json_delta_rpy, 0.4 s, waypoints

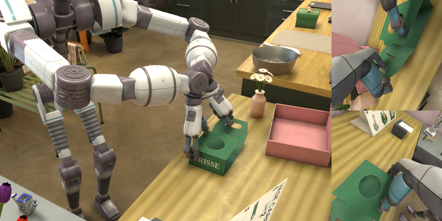R 688 267 74, -4 33 -94, 47 -83 -31, 106, tips 21 -5 153, 30 121 154, 6 121 154. L 611 467 66, -16 44 -88, -99 -2 17, 10, tips 26 -36 134, 27 -76 136, 9 -56 78. Base. Camera 1530 -465 918, -70 48 -53, 57 82 -2

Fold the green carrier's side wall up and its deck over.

{"right": {"position": {"x": -0.1, "y": 0.5, "z": -0.1}, "rotation": {"roll": 0.1, "pitch": 0.0, "yaw": 0.1}, "grip": 0.88, "thumb": {"thumb_x": 0.1, "thumb_y": 0.1, "thumb_z": 0.0}, "index": {"index_x": 0.0, "index_y": -1.6, "index_z": 0.3}, "middle": {"middle_x": 0.1, "middle_y": -0.6, "middle_z": 0.1}}, "left": {"position": {"x": -3.6, "y": 0.6, "z": -5.3}, "rotation": {"roll": -3.3, "pitch": -2.5, "yaw": 0.3}, "grip": 0.00, "thumb": {"thumb_x": 0.0, "thumb_y": -6.0, "thumb_z": -2.5}, "index": {"index_x": 1.0, "index_y": 6.0, "index_z": -3.0}, "middle": {"middle_x": 0.0, "middle_y": 0.0, "middle_z": -0.1}}, "base": {"forward": 0.1, "left": 0.1, "turn_left": 0.0}}
